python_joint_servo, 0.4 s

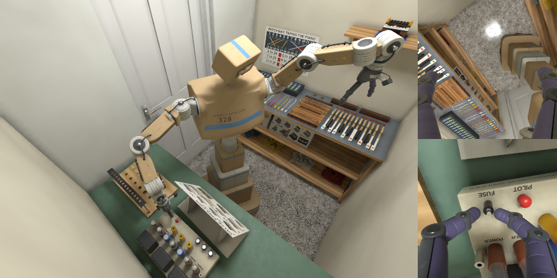R joints 81 64 -113 79 -57 3 88, 348 -512 95, 2 2 -100, 95 32 2, 17, tips 0 -17 146, 0 17 146. L joints 148 2 147 45 -45 113 -163, 388 436 648, 0 0 -100, 0 -100 0, 126, tips 0 75 146, 0 -74 147. Torso joints 627. Base. Camera 880 -359 1227, -65 16 -74, 31 95 -7
right.servo_j([1.410, 1.121, -1.970, 1.378, -0.995, 0.045, 1.529])
right.gripper.move(0.017)
right.move_thumb(0.000, -0.017, 0.146)
right.move_index(0.000, 0.017, 0.146)
left.servo_j([2.592, 0.028, 2.559, 0.792, -0.784, 1.965, -2.837])
left.gripper.move(0.126)
left.move_thumb(0.000, 0.075, 0.146)
left.move_index(0.000, -0.074, 0.147)
torso.move(0.627)
base.move(0.000, 0.000, 0.000)

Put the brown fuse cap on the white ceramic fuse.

right.servo_j([1.446, 1.163, -1.963, 1.435, -1.034, 0.024, 1.517])
right.gripper.move(0.018)
left.servo_j([2.593, 0.027, 2.559, 0.793, -0.785, 1.964, -2.838])
